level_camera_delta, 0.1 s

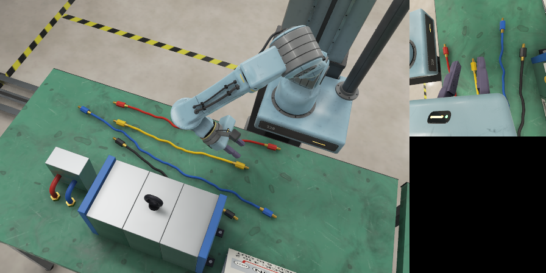R 148 923 510, 76 59 -27, -35 1 -94, 33. Base. Camera 1069, 5 85 52, 100 -6 0

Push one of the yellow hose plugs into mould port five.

R501502500500500500500 B500500500
